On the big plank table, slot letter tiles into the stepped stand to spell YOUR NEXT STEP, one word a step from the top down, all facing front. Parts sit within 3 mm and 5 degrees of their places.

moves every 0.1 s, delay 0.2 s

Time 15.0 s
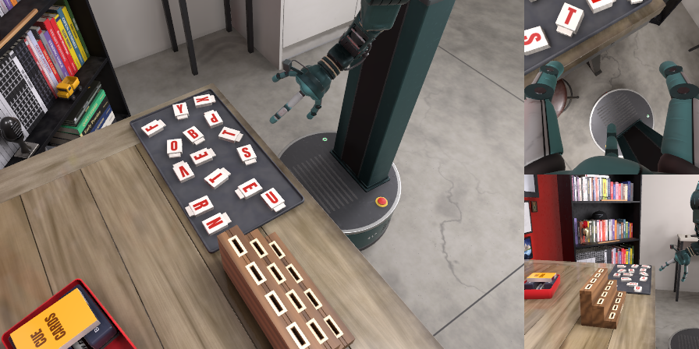C552 R513695466444581514546516587148t500416653i573542653m427542653e555593441

hold
R503497501499496500500t500506500i495497500m505497500
R508493501498490500500t500512500i490494500m510494500
R511490502498487499500i490494500m510494500
R511489502498488499500t500509500i491495500m509495500
R508489502499491500500t500506500i491495500m509495500
R505489501499494500500t500505500i491495500m509495500
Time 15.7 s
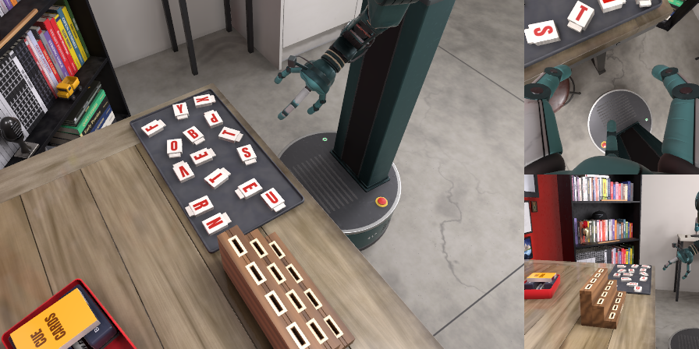C552 R516692466443582505534518592128t500427653i563536653m437536653e560594442

R502492500499497500500t500505500i491495500m509495500
Rt500507500i491495500m509495500
Rt500508500i491495500m509495500
R500500500t500508500i490494500m510494500
Rt500508500i490494500m510494500
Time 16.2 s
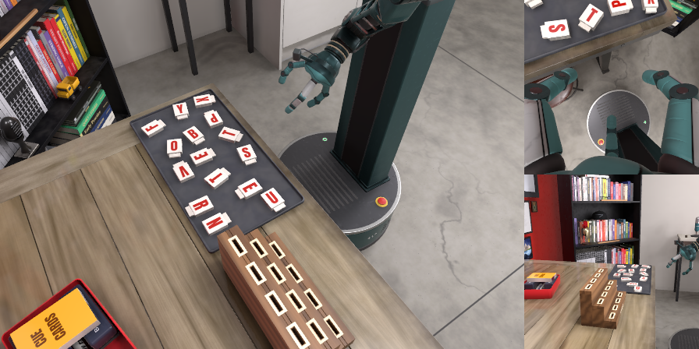C552 R518688466443582499527520594103t500437653i550529653m450529653e567594443

Rt500508500i490494500m510494500
Rt500508500i495497500m505497500
Rt500508500i495497500m505497500
Rt500511500
Rt500502499i495497499m505497499 B501500505
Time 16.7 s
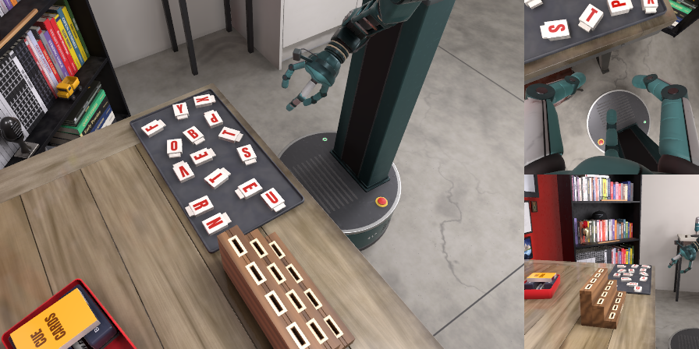C552 R518688466443582499527520594075t500449653i538522653m462522653e567594443

Rt500511497i483490495m517490495 B504500513
Rt500504500i499500500m501500500 B507500525
Rt500508499i494496498m506496498 B509500536
Rt500500501i508505502m492505502 B512501546
B514501555
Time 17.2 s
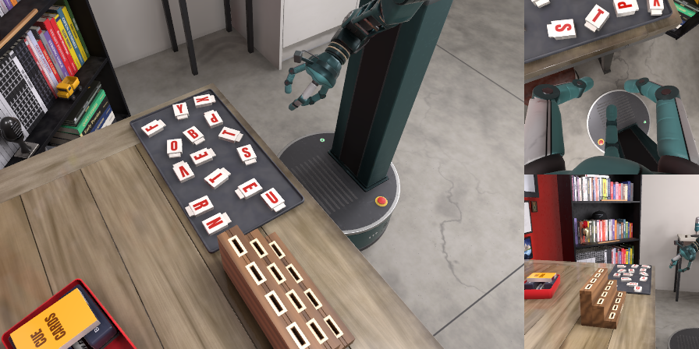C552 R518688463443582497523520595053t500461652i528516651m472516651e568594442

Rt500498501 B517501563
R500500499 B518501570
R500500499500499500500 B520501576
B521502580
R500500500 B522502583
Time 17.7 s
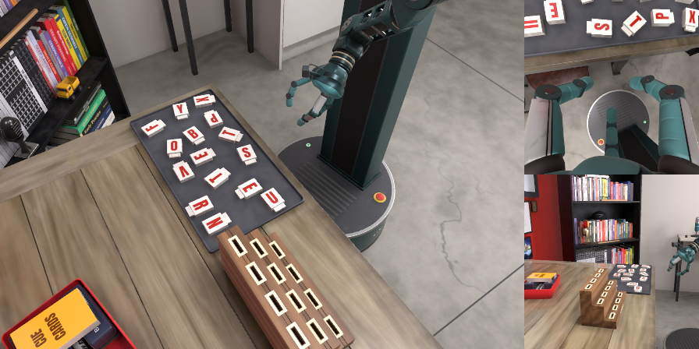C552 R522688448445582485502520598062t500460652i534520652m466520652e574594438

B523502585
B523502584
B522502584
B521502580
B520502576
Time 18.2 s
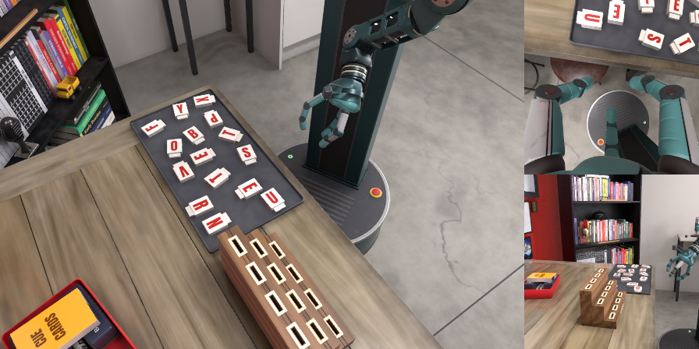C552 R532688430452582469472520594063t500460652i534520652m466520652e585594436

B519502570
B517501564
B515501556
B512501548
B510501538
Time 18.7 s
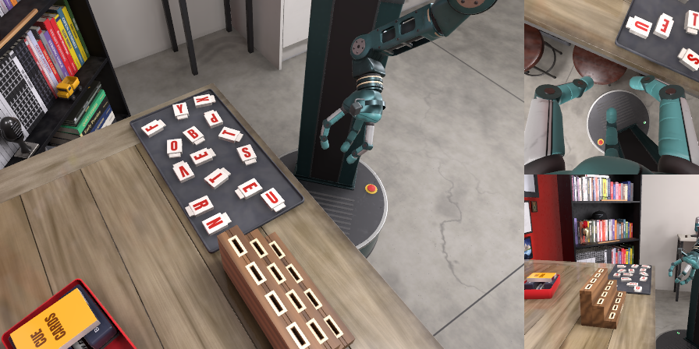C552 R545688417461582458449520584063t500460652i534520652m466520652e595594436

B507501528
R499500501 B504501516
R499500501500501500500
hold
hold
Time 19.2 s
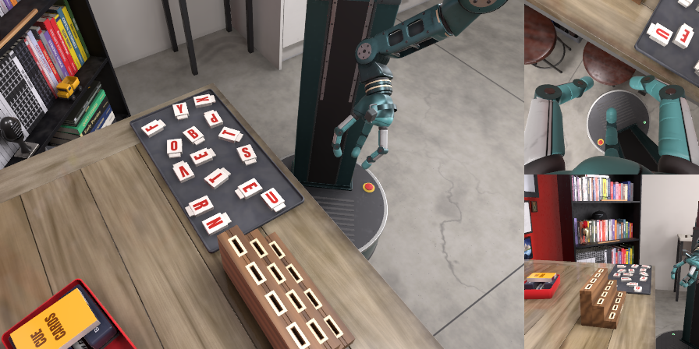C552 R551688413466582454441519578063t500460652i534520652m466520652e599594438

hold
R500500499
hold
hold
hold
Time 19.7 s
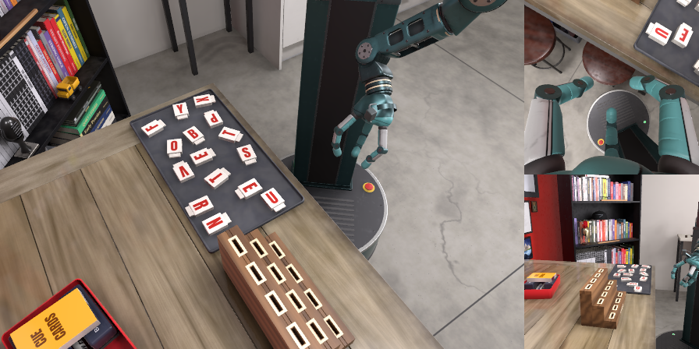C552 R551688413466582454442519579063t500460652i534520652m466520652e599594437

hold
R500502500
R500507500e500507500
R500513500e501514500
R500519500e501520500
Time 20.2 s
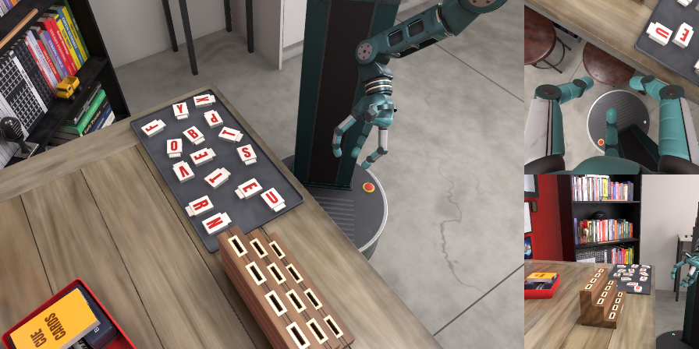C552 R551689413466582454442520579063t500460652i534520652m466520652e599594437

R500524500e499523500
R500529500e496526501
R499526500e497525501
R500523500e499522500
R500521500e500521500
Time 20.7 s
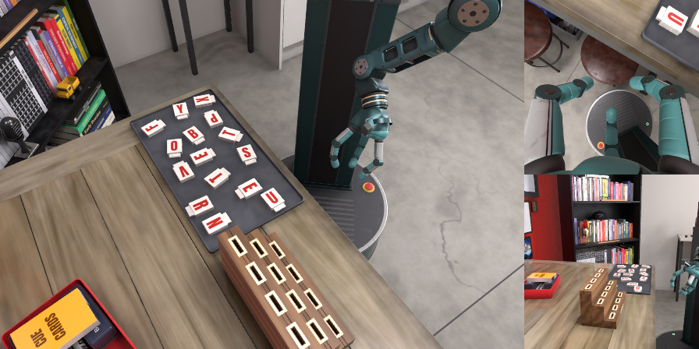C552 R551701413466582454442519579063t500460652i534520652m466520652e598604437

R500520500e501521500
R500521500e501522500
R500522500e501522500
R501522500e500522500
R500521500e500521500
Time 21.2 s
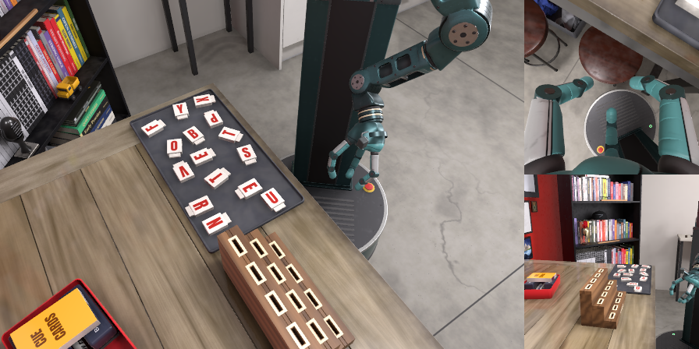C552 R551712413466582454442520579063t500460652i534520652m466520652e598615438

R500520500e500521500
R500521500e500521500
R500522500e500521500
R500521500e500521500
R500519500e501520499
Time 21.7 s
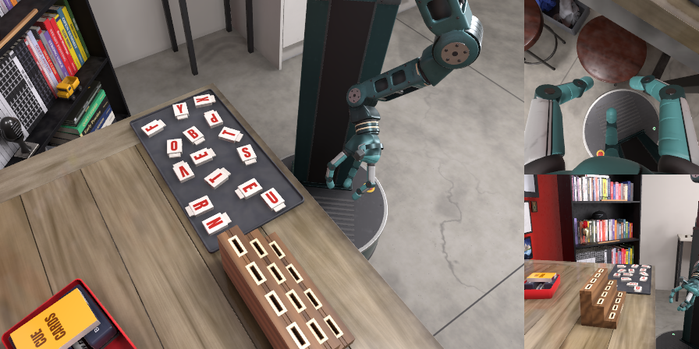C552 R551723413466582454442520579063t500460652i534520652m466520652e598626438

R500516500e503519498
R500511500e504514498
R500505500
hold
hold
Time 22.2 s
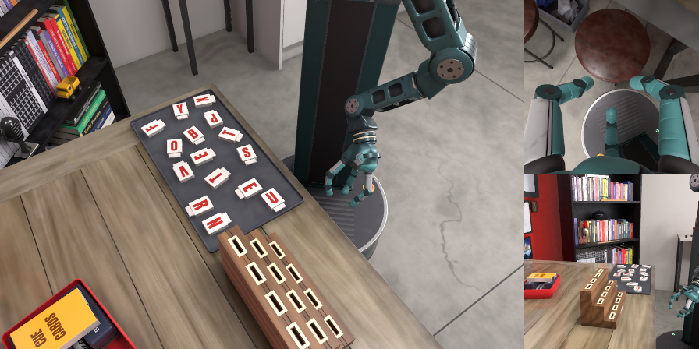C552 R551731413466582454441520579063t500460652i534520652m466520652e599636437

hold
hold
R487492508502504498500
R474483518505509495500
R463475530508514491500
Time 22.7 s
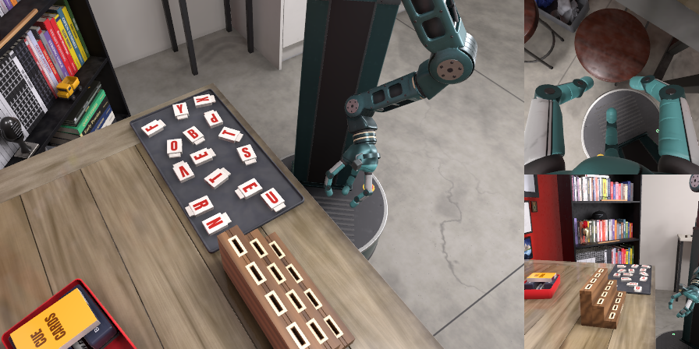C552 R551731413466582454442520579063t500460653i534520652m466520652e599636437

R459471536510517489500e494503494
R456467541510519489500
R456466544510520489500
R456466543510518490500
R455465542509517492500
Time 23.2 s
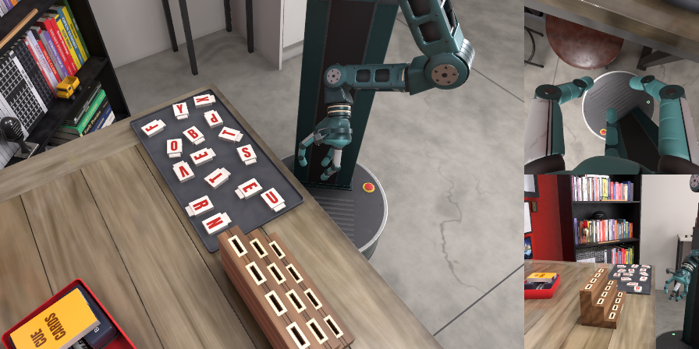C552 R531717431471593476468514594063t500460653i534520652m466520652e596637434

R453464540508518493500
R451464539507518494500
R447469535506519494500
R443475533504520494500
R438482530502520494500
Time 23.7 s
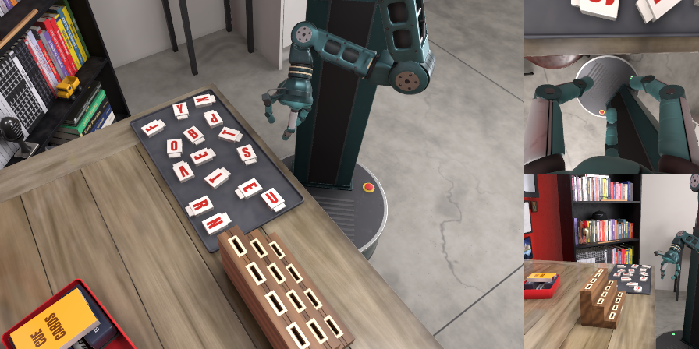C552 R505697454481598499503502600063t500460653i534520652m466520652e576650445

R435488528500520494500
R433494525498520495500
R431498521497520495500
R430499518497519496500
R430500516498518496500
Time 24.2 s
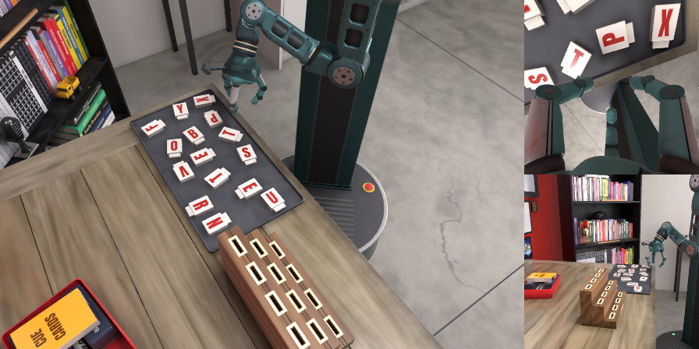C552 R472692468493600503538500593063t500460653i534520652m466520652e542656460

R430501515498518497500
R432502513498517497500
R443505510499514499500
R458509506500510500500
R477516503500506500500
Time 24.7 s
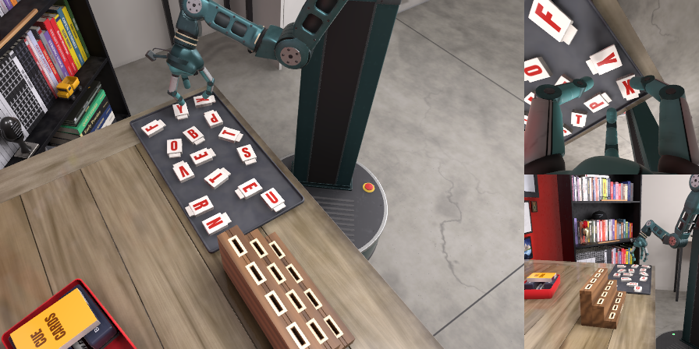C552 R441692475500600500562500578063t500460653i534520652m466520652e516649468

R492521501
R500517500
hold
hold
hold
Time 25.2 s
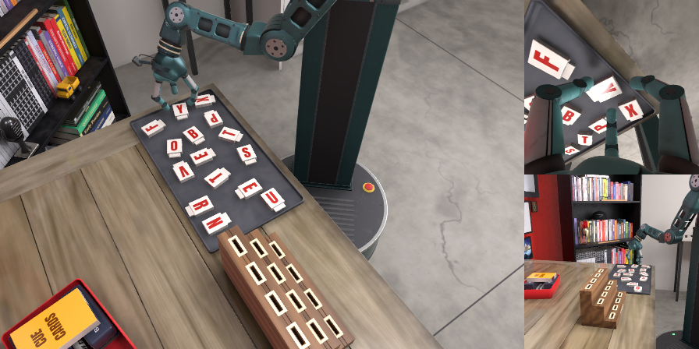C552 R432699476501600500568500574063t500460653i534520652m466520652e507645470

hold
R490501498501500506500
R481501497503501512500
R482501496503501511500
R489502497502501507500
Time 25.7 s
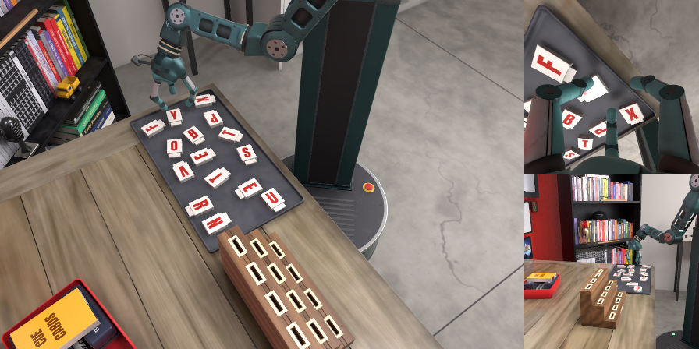C552 R430699476495600501568503574063t500460653i534520652m466520652e507645470

R494505499500500504500
R498509499
R503507496
R506504491
R507503488
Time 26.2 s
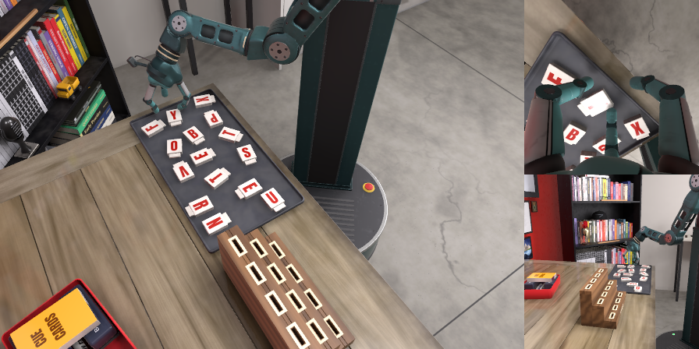C552 R425701475486599503568508573063t500460653i534520652m466520652e509646469

R507503487
R508503487m496502502
R508501488m495503502
R506497492m494504502
R505492496500500499500
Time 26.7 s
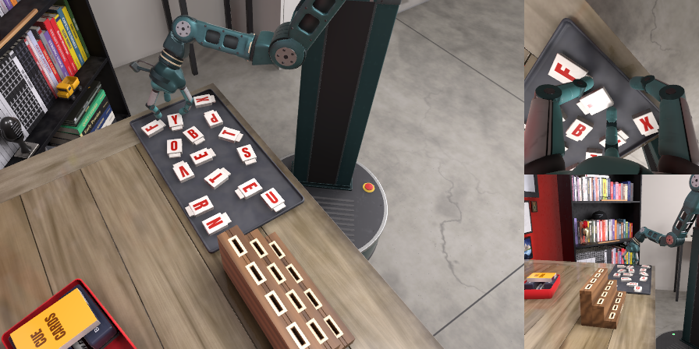C552 R428701470486599503568508573060t500460653i534520652m469518651e512648466

R513493501499500494500m496503501
R522498504498500489500m501500500
R521502505498500489500
R513501503499500493500m502499499
hold
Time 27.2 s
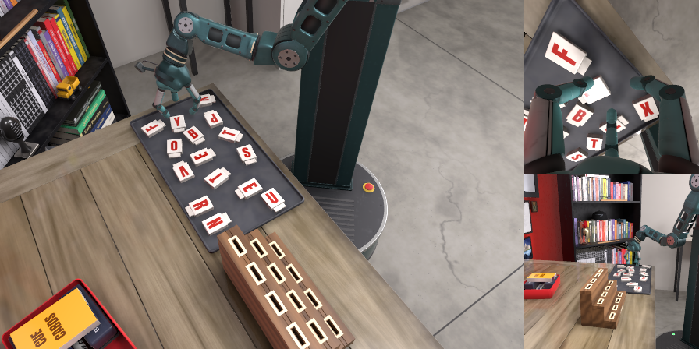C552 R435700469495600501568502573064t500460653i534520652m464521653e514649466

R501500500
hold
hold
R495499492499502500500
R490499484499504500500
R489499484
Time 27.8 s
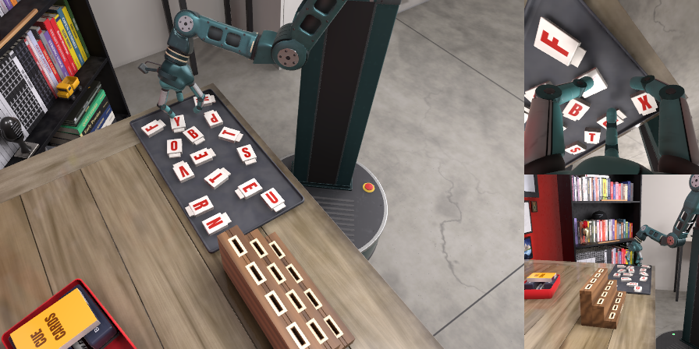C552 R437700469499600501568500573063t500460653i534520652m465520652e514648466

R493499490500502499500
R497499496
hold
hold
hold
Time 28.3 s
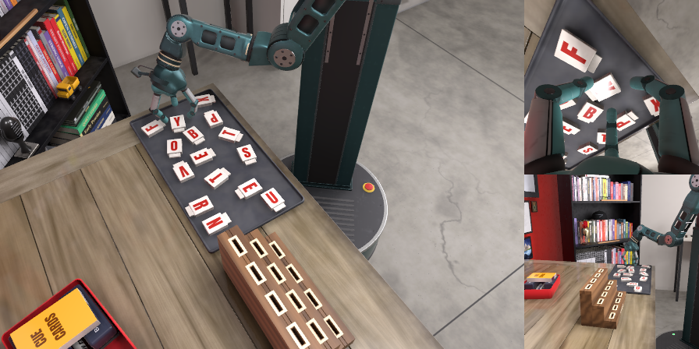C552 R434699464500600500571500570063t500460653i534520652m465520652e511647465

R510500504504500497500
R518501507508500493500
R519502507508500493500
R513503505505500495500
R506506502
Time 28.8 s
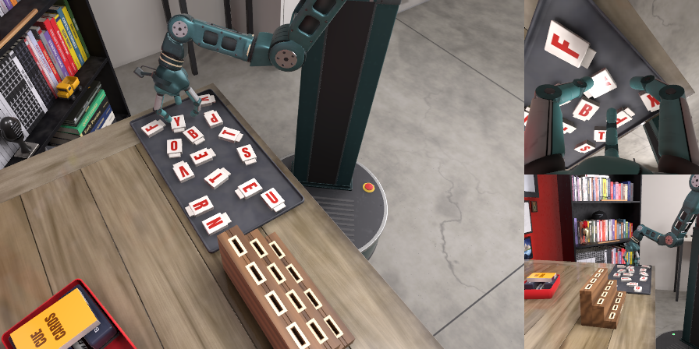C552 R437699465505600505571493570063t500460653i534520652m465520652e512648464

R502508501501500499500
R504507503
R508504507
R511504509
R511503508
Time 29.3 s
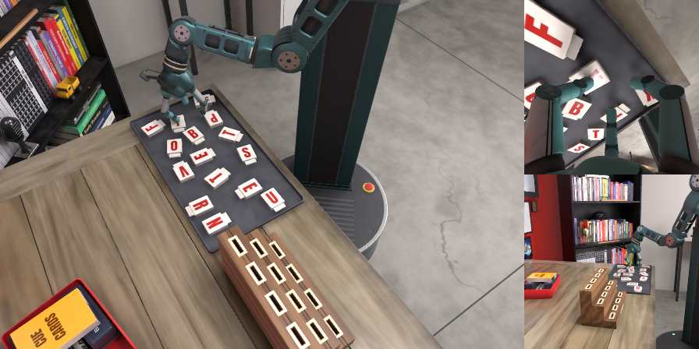C552 R441701467508599509571488570063t500461652i534520652m465520652e514649464

R509498506
R503494502500500499500
R489494496497500503500
R479497491493500507500
R480500491493500507500
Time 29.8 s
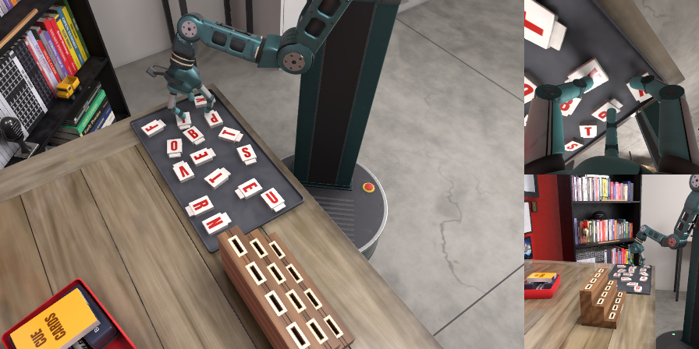C552 R444700470508599508571488570063t500460652i534520652m465520652e516650464

R487501495495500505500
hold
R499500499
hold
hold
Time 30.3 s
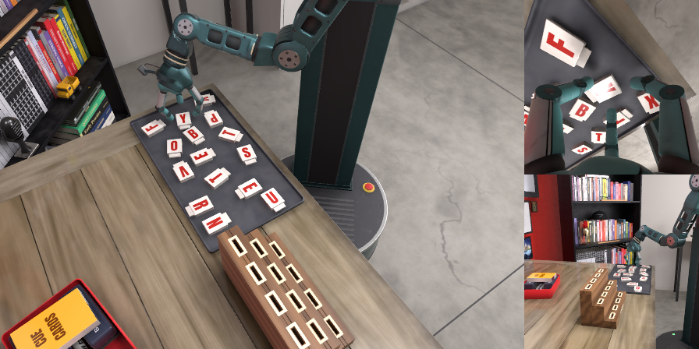C552 R437700467500600500571500570063t500460653i534520652m465520652e514649465

R500504500
R499509500
R500513499
R500513499
R500511500
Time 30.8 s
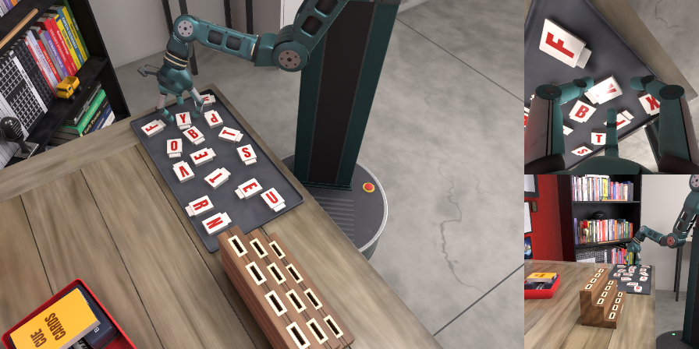C552 R437702466500600500571500570063t500460652i534520652m465520652e514649465

R500508500
hold
hold
Rt500503500i498499500m502499500
Rt500508500i493496500m507496500
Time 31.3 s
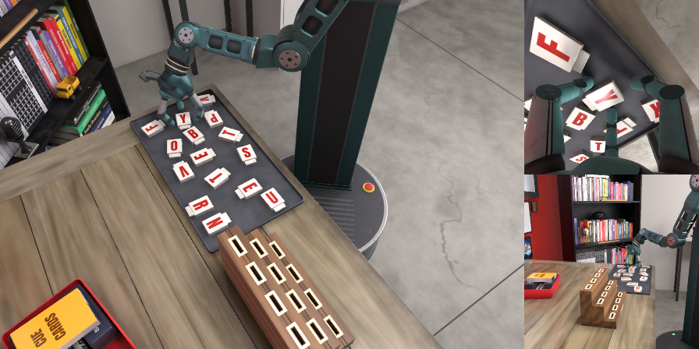C552 R437705466500600500571500570063t500460652i534520652m465520652e514649465

Rt500512500i490494500m510494500
Rt500512500i490494500
Rt500511500i490494500m509495500
Rt500504499i496498499m505497499
Rt500514494i485491492m518490492
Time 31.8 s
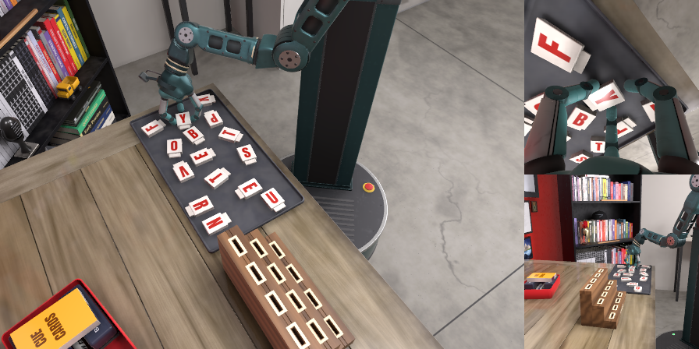C552 R436705466499600500571501570044t500470653i525514652m472516652e514649465

Rt500523488i475486484m530483483
R501503501t500527486i474485482m533481480
R501497501i478488486
R501490500i480488487
R500481500500500500500i480489488
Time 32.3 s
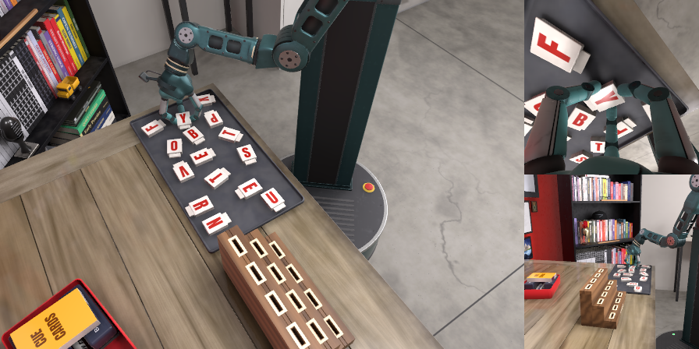C552 R437706466500600500571501570034t500473652i516509648m474515651e514649465

R500477500
R500483500
R501493500
R500499500
hold
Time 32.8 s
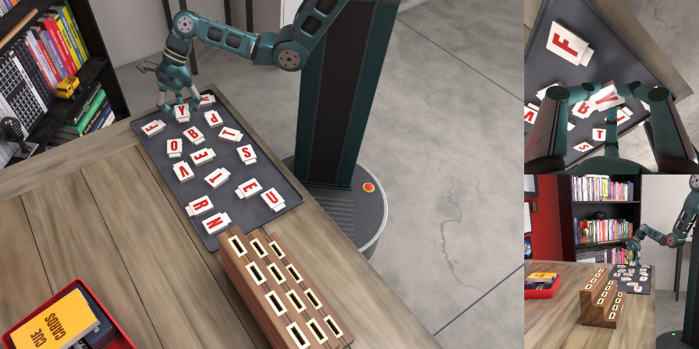C552 R437698466500600500571500570034t500473652i516509648m474515651e514649465

R499499498501499500500
R499494484504493502500
R498489467507487505500i480489488m532480480
R502487449509484509500i480490489m532480481
R507487439509485512500i481490489m532480481
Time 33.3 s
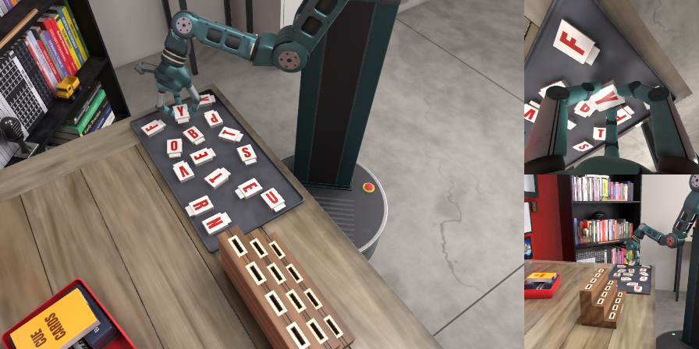C552 R436695460497600505565499576034t500473652i516509648m474515651e514649462

R513487433507486514500i480490489m532480480
R516485433506486514500i480490488m532480480
R519483434506485515500i480490489m532479480
R519481435507483515500i480490489m532479480
R518479435508480515500i480490489m532479480
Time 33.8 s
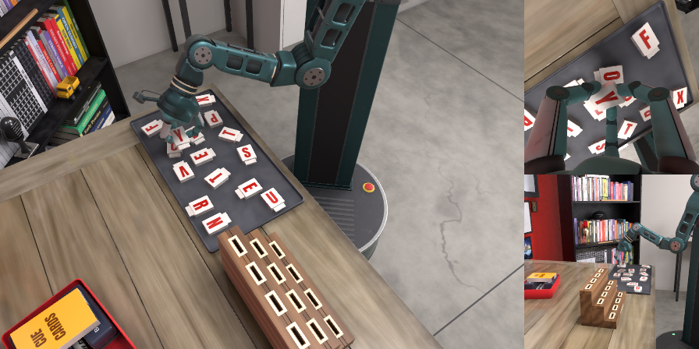C552 R440689431474595514546499589034t500473652i516509648m474515651e524653453

R516477436510477515500i480490489m532479480
R514476436512476515500i480490489m532479480
R512475435513476515500i480490489m531479480
R510475435513476515500i480490489m531479480
R509476436513476515500i480490489m531479480
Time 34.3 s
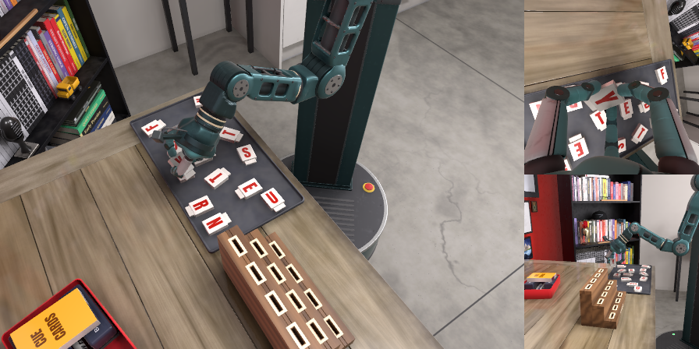C552 R447677398444581515511489599034t500473652i516509649m474515651e530653445

R510477436511477515500i480490489m531479480
R511478436509479515500t499526487i480490489m531478480
R514479436506481516500t499526487i480490489m531478480
R518481437503482516500t499526487i480491489m531478480
R523483438500483515500t499526487i481491489m531478480
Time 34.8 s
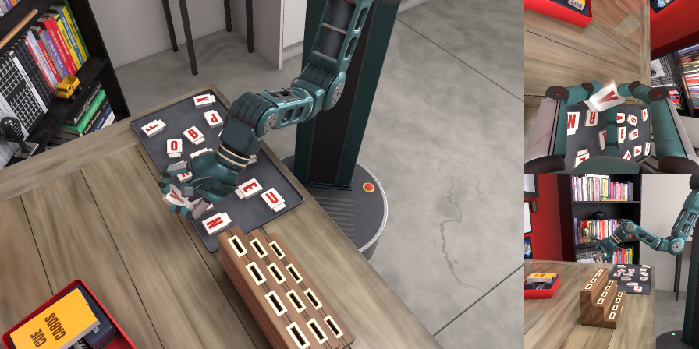C552 R451664365421561503479467592034t500473652i516509649m474515651e528649431

R528485440497484515500t499526487i481491489m531478480
R535488443494485515500t499526487i481491489m532478480
R542491447493486514500t499526487i481491489m532478480
R548491452492486513500i481491489m532478479
R553492456493486513500i481491489m532478479
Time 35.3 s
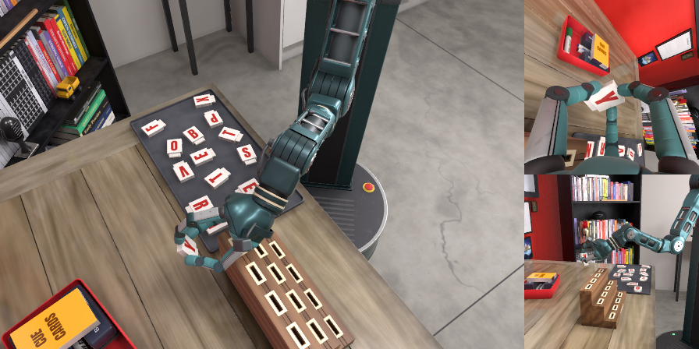C552 R465656333410537478464462585034t500473652i516509649m474515651e533646421

R556493461495487513500t499526486i481491489m532478479
R558493463497488512500t499526487i481491490m532477479
R558493467499488512500t499526487i481491490m532477479
R557494471500489512500t499526487i481491490m532477479
R548496477502492511500t499526487i481492490m532477479
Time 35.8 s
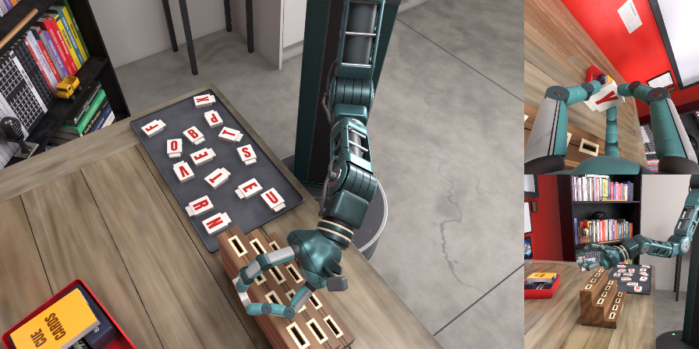C552 R492651311411513456454460579034t500473652i516509649m474515651e542645416

R537501483502494510500t499526487i481492490m532477479
R520511491502497506500t499526487i482492490m532477479
R507518497t499526487i482492490m532477479
R500514500t499526487i482492490m532477478
Rt499526487i482492490m532477478
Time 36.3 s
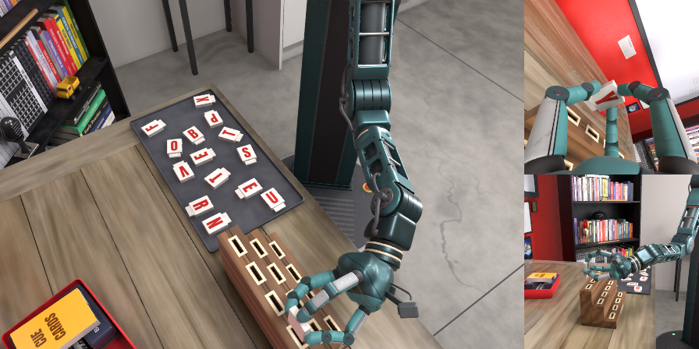C552 R511653301415501447453450573034t500473652i516509649m474515651e550642411

Rt499526487i482492490m532477478
Rt499526486i482492490m532477478
Rt499526486i482492490m532477478
Rt499526487i482492491m532477479
Rt499526487i482492491m531477479
Rt499526487i482492491m532477479
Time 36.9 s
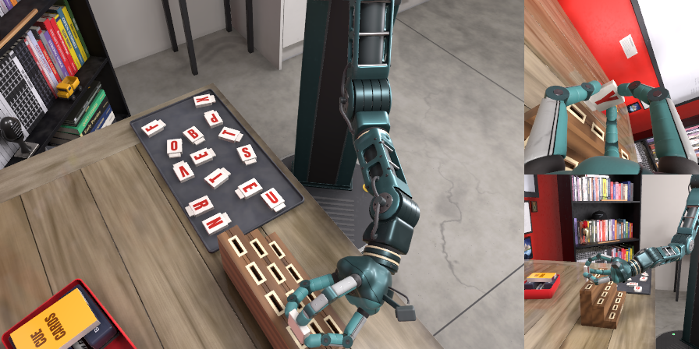C552 R511655302415501447453450573034t500473651i516509649m474515651e550642411

Rt499526487i482492491m532477479
Rt499526487i482493491m532477479
Rt499526487i482493491m531477479
R499500500t499526487i482493491m531477479
R500503501t499526487i483493491m532477479
R501508502t499526487i483493491m532476479
R503512502500499499500t499526487i483493491m531476479
R502513501t499526487i483493491m531476479
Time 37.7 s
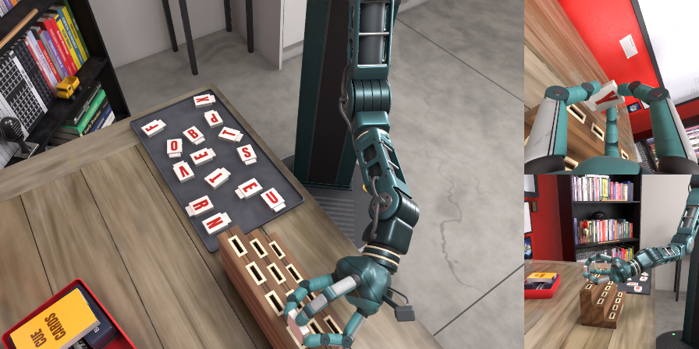C552 R511655302415501447453450573034t500473651i516509649m474515651e549642411

R501512501t499526487i483493491m531476479
R500510500t499526487i483493491m531476479
R500508500t499526487i483493491m531476478
R500507500t499526487i483493491m531476478
R500508500t499526487i483493491m530477480
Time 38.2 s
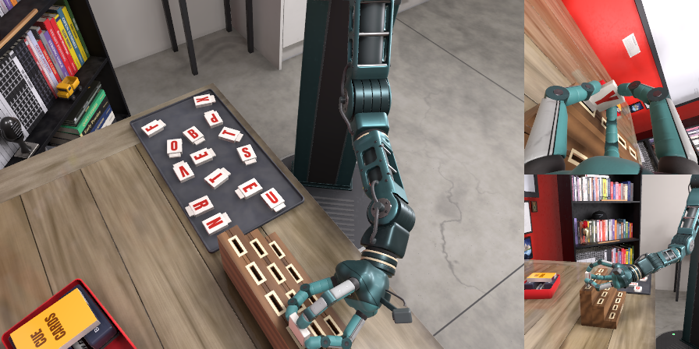C552 R512661302416502446452450572034t500473651i516509649m474515651e550643412

R500505499t499526487i483493491m530477479
R500502499t499526487i483494492m530477480
R500501500t499526487i483494491m530477480
Rt499526487i483494492m530477480
Rt499526487i483494492m530477480
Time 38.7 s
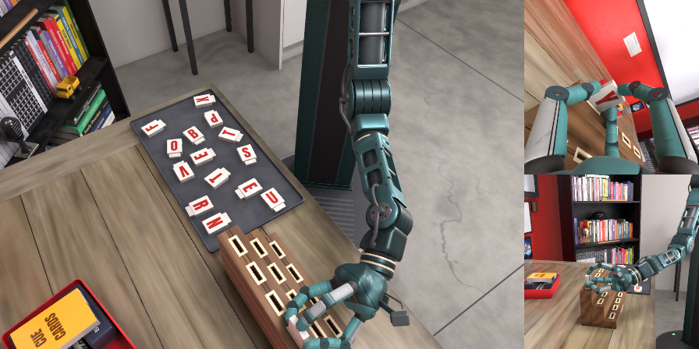C552 R512664302416502446452450572034t500473651i516509649m474515651e550642411

Rt499526487i483494492m530476480
Rt499514494i491497496m517487492
Rt500499500i499500500m501500500
Ri501500500m499500500
Rt500499500i501501500m499501500
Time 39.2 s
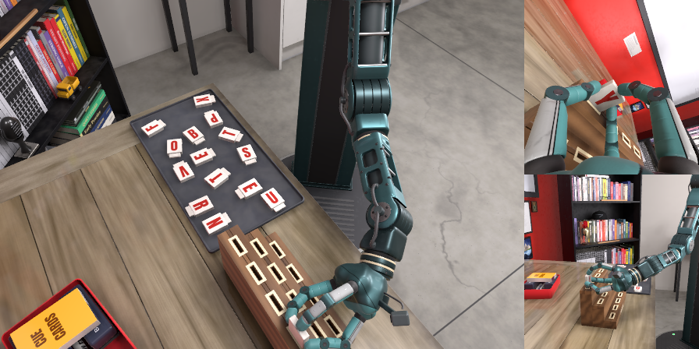C552 R512664302416502446452450572035t500472651i517510650m473515651e550642411

Rt500499500i502501500m499501500
Rt500498500i502501500m499501500
Rt500497500i503502500m498501500
R500500500i502501500m498501500
Rt500499500i502501500
Rt500499500i507504501
R500499500t500496501i510506502m498501501
